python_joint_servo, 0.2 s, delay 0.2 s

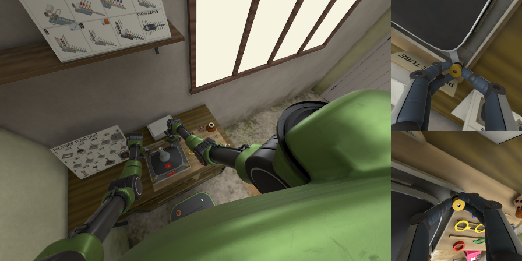R joints -12 27 45 26 -82 66, 582 -95 880, 11 -19 -98, 50 -84 22, 13, tips 0 -15 145, 12 12 146, -12 18 147. L joints -9 26 47 -23 -89 -53, 586 155 880, 9 -20 -98, -39 89 -22, 12, tips 0 16 144, 12 -17 147, -12 -11 145. Torso joints 829. Base. Camera 100 -28 1820, 47 -23 -85, -43 -90 0
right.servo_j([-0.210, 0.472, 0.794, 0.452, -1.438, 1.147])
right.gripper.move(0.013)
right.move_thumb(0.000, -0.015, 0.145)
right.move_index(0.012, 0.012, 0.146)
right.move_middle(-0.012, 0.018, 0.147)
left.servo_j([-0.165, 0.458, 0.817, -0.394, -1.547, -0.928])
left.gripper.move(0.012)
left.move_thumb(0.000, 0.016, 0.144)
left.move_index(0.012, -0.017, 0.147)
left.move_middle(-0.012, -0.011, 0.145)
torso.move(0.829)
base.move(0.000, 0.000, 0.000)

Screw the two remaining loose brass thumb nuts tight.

right.servo_j([-0.208, 0.460, 0.813, 0.451, -1.440, 1.161])
right.gripper.move(0.022)
right.move_thumb(0.000, -0.019, 0.145)
right.move_index(0.012, 0.017, 0.146)
right.move_middle(-0.012, 0.023, 0.147)
left.servo_j([-0.167, 0.451, 0.828, -0.393, -1.550, -0.929])
left.gripper.move(0.022)
left.move_thumb(0.000, 0.021, 0.144)
left.move_index(0.012, -0.022, 0.147)
left.move_middle(-0.012, -0.016, 0.146)
